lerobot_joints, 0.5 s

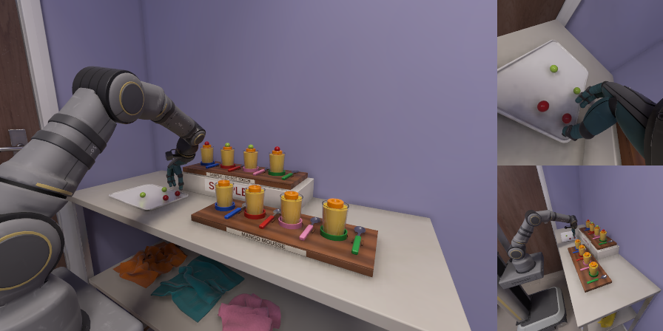R joints -3 34 15 79 30 52 -76, 534 220 44, 0 0 -100, 26 97 0, 47, tips 13 9 105, 20 69 106, 6 69 106. Torso joints 440. Base. Camera -1 -400 283, 84 50 -21, 52 -86 0
{"j1.pos": -3.3, "j2.pos": 34.4, "j3.pos": 15.2, "j4.pos": 78.8, "j5.pos": 29.7, "j6.pos": 52.1, "j7.pos": -75.6, "grip.pos": 59, "thumb_x.pos": 12.6, "thumb_y.pos": 9.2, "thumb_z.pos": 104.9, "index_x.pos": 20.3, "index_y.pos": 69.2, "index_z.pos": 105.7, "middle_x.pos": 5.6, "middle_y.pos": 69.2, "middle_z.pos": 105.6, "t1.pos": 439.8, "forward.pos": 0.0, "left.pos": 0.0, "turn_left.pos": 0.0}

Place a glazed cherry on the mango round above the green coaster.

{"j1.pos": -3.2, "j2.pos": 34.3, "j3.pos": 15.2, "j4.pos": 79.2, "j5.pos": 29.6, "j6.pos": 51.9, "j7.pos": -75.8, "grip.pos": 46, "thumb_x.pos": 12.6, "thumb_y.pos": 15.2, "thumb_z.pos": 104.9, "index_x.pos": 20.3, "index_y.pos": 64.2, "index_z.pos": 105.7, "middle_x.pos": 5.6, "middle_y.pos": 64.2, "middle_z.pos": 105.6, "t1.pos": 439.9, "forward.pos": 0.0, "left.pos": 0.1, "turn_left.pos": 0.0}
